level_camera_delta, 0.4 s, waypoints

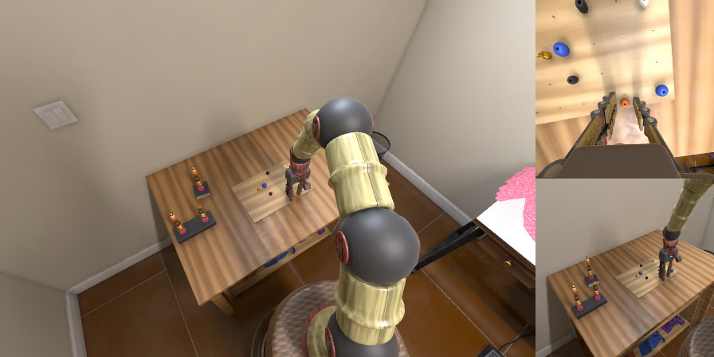R 123 945 592, 0 100 0, 91 1 41, 33. Base. Camera 977, 0 81 58, 100 0 0

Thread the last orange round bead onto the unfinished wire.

R500501500500500500478 B500500500
